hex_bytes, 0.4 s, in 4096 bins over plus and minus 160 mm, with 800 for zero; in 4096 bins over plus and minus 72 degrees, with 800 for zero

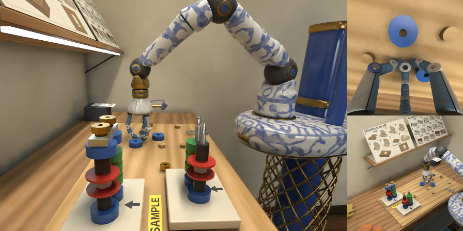R -117 273 742, 0 100 0, -26 0 -96, 19, tips 0 -17 146, 15 9 146, -15 9 146. Base. Camera 300, 1 25 97, 100 -4 0

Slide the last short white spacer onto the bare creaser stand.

8F48FD53D7FE7FE7CBF7E800800800800800800800800800800800800
